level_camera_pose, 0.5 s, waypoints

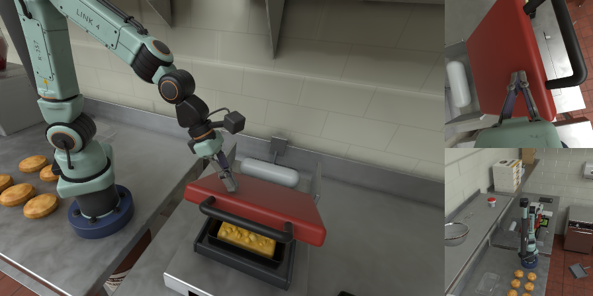R 31 288 306, 49 84 -22, -40 0 -91, 0. Camera 554, 3 56 83, 100 -5 0
R508572326549584478460500409000

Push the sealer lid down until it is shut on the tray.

R504595318535592486462500407000
